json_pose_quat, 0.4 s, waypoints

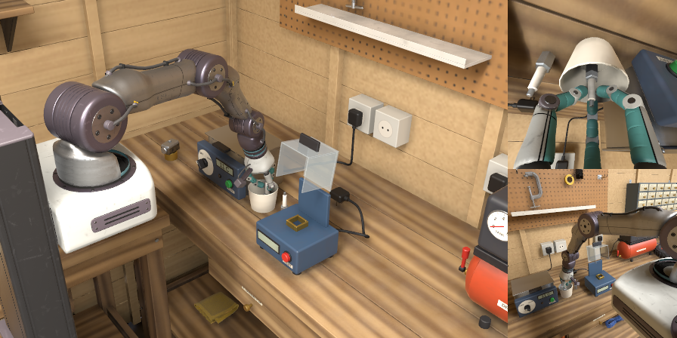R 571 152 65, 35 10 -93, 20 96 18, 13, tips 0 -14 122, 12 7 122, -11 6 122. Camera -270 -896 899, 52 69 -51, 79 -61 -1
{"arm": {"position": [0.571, 0.152, 0.065], "rotation": [0.171, 0.114, 0.976, 0.072], "gripper": 0.013, "thumb": [0.000, -0.014, 0.122], "index": [0.012, 0.007, 0.122], "middle": [-0.011, 0.006, 0.122]}}

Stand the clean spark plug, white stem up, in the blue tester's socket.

{"arm": {"position": [0.566, 0.139, 0.108], "rotation": [0.167, 0.079, 0.981, 0.058], "gripper": 0.030, "thumb": [0.000, -0.021, 0.123], "index": [0.019, 0.011, 0.123], "middle": [-0.019, 0.011, 0.123]}}
